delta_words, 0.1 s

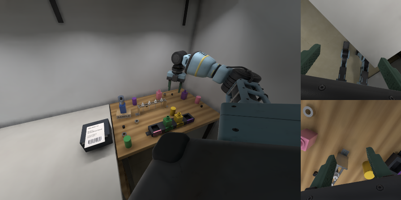R 164 332 609, -1 100 0, 91 1 -42, 58. L -330 185 -36, 0 100 0, 54 0 84, 110. Head -57 34. Camera 457, 0 57 82, 100 0 0

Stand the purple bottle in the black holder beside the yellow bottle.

R right 33 down 3 away 31 cw 10 tipright 1 L right 0 tipaway 0 E500500
